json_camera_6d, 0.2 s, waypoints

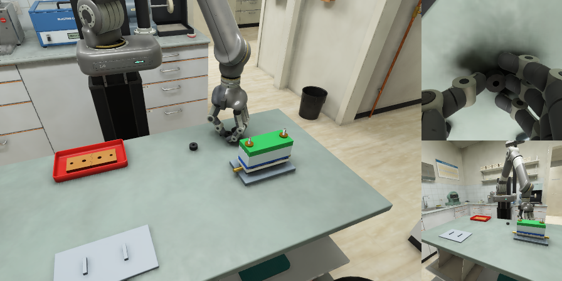R 57 -30 909, -1 80 60, 93 23 -29, 21, tips 0 -18 173, 30 16 176, 0 26 178, -30 16 176. Base. Camera 545, 2 -80 -60
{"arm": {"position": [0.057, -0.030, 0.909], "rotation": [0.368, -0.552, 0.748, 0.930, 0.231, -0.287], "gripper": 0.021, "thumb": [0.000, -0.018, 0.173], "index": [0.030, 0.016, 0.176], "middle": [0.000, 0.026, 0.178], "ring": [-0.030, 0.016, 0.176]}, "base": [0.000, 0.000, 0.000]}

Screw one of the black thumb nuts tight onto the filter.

{"arm": {"position": [0.056, -0.034, 0.905], "rotation": [0.336, -0.559, 0.758, 0.942, 0.211, -0.261], "gripper": 0.006, "thumb": [0.000, -0.009, 0.171], "index": [0.030, 0.014, 0.175], "middle": [0.000, 0.011, 0.174], "ring": [-0.030, 0.014, 0.175]}, "base": [0.000, 0.000, 0.000]}
